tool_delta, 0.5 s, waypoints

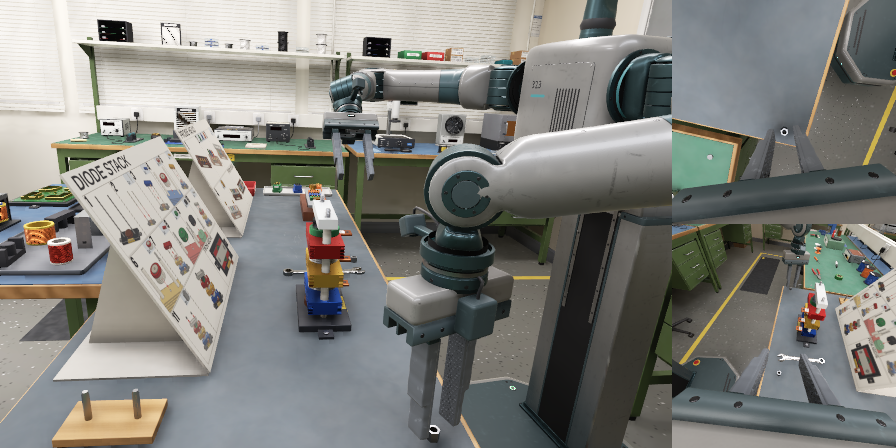R 52 169 964, 10 66 -74, -99 0 -14, 56. L 124 335 398, 0 100 1, 87 -1 49, 33. Camera 365, 1 29 96, 100 -5 0

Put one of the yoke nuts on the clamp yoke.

R500500500 L500501515500500500500
